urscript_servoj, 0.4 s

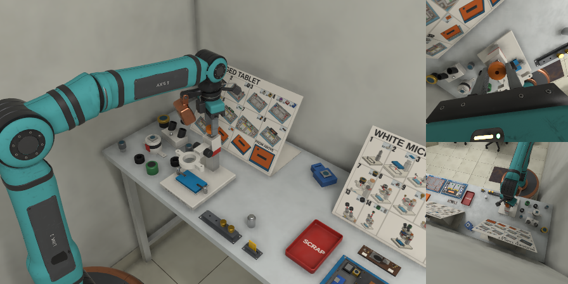R joints -4 -1 101 0 80 -161, 651 45 197, 0 0 -100, -26 -96 0, 36. Base. Camera 28 -745 934, 49 61 -62, 77 -64 -3
servoj([-0.0663, -0.0163, 1.7604, 0.0058, 1.3913, -2.8087])
rq_move(172)
set_base([0.000, 0.000, 0.0000])

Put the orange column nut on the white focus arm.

servoj([-0.0658, -0.0159, 1.7730, 0.0058, 1.3786, -2.8094])
rq_move(178)
